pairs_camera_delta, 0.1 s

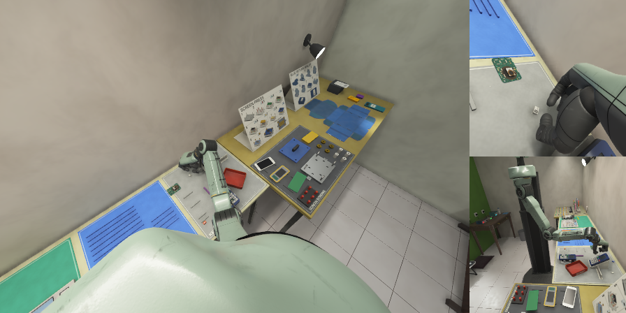R -254 85 914, -3 61 79, -97 -21 13, 8, tips 23 37 129, 24 75 131, 8 52 89, -13 48 79. Base. Head 40 52. Camera 805, 0 -62 -78

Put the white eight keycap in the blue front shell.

position x=-11 y=+8 z=+10 rotation rx=-0.1 ry=-1.8 rz=-2.4 grip=-1 thumb thumb_x=+0 thumb_y=+0 thumb_z=+0 index index_x=+0 index_y=+0 index_z=+0 middle middle_x=+0 middle_y=+0 middle_z=+0 ring ring_x=+0 ring_y=+0 ring_z=-1 | base forward=+0 left=+0 turn_left=+0.0
